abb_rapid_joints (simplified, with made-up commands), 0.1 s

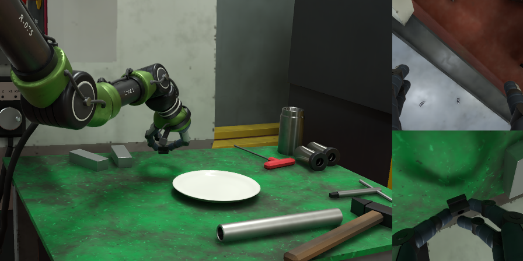R joints -19 35 58 -22 -54 -86, 772 33 852, 38 52 -76, -62 76 21, 11, tips 0 -15 144, 12 21 147, -12 6 142. L joints 46 32 52 -27 -114 -45, 407 622 745, 0 0 -100, -100 -9 0, 126, tips 0 75 145, 12 -74 147, -12 -74 147. Torso joints 601. Camera -272 -948 1266, 74 62 -25, 65 -75 5
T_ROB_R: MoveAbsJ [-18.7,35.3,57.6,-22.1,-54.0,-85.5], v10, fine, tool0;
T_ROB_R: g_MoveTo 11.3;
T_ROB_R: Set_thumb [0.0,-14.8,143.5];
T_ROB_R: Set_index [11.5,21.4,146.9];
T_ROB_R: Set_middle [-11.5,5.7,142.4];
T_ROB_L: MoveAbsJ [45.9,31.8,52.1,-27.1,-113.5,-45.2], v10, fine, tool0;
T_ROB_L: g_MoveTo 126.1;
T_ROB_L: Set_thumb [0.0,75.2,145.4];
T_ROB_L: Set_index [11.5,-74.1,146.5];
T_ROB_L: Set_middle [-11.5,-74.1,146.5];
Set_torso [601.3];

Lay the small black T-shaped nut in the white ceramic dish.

T_ROB_R: MoveAbsJ [-18.4,34.6,59.9,-21.4,-55.4,-86.7], v100, fine, tool0;
T_ROB_R: g_MoveTo 0.0;
T_ROB_R: Set_thumb [0.0,-9.8,141.5];
T_ROB_R: Set_index [11.5,6.4,141.9];
T_ROB_R: Set_middle [-11.5,8.7,143.4];
T_ROB_L: MoveAbsJ [45.9,31.9,52.0,-27.1,-113.4,-45.1], v10, fine, tool0;
